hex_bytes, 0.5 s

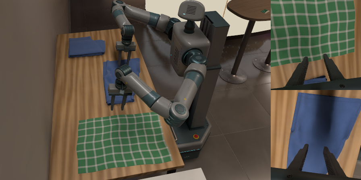R -79 1044 1391, -14 99 -3, 97 14 19, 49. L -101 1044 962, -17 99 -4, -97 -17 -18, 49. Base. Camera 1972, 0 68 73, 100 0 0

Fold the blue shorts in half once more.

8008008007FC8077FF9EA8008008008008008009D9AEDB797F4
